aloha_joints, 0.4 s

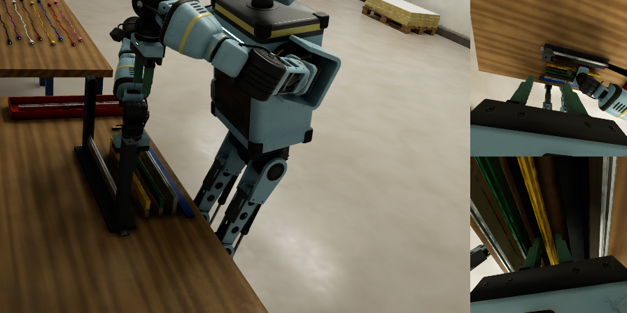R joints 91 4 -120 80 -96 59 -9, 414 2 62, 0 0 -100, 100 -1 0, 26. L joints 116 39 -84 92 102 -104 56, 477 209 458, 1 -1 -100, 0 -100 1, 58. Torso joints 504. Base. Camera 889 1297 946, -49 -72 -49, -87 46 20
[2.020, 0.677, -1.459, 1.609, 1.784, -1.822, 0.971, 0.52, 1.585, 0.070, -2.088, 1.403, -1.675, 1.028, -0.152, 0.24, 0.504, 0.000, 0.000, 0.000]

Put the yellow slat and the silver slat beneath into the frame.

[2.020, 0.676, -1.459, 1.608, 1.784, -1.822, 0.971, 0.52, 1.505, 0.029, -2.136, 1.288, -1.693, 0.963, -0.189, 0.24, 0.504, 0.000, 0.000, 0.000]
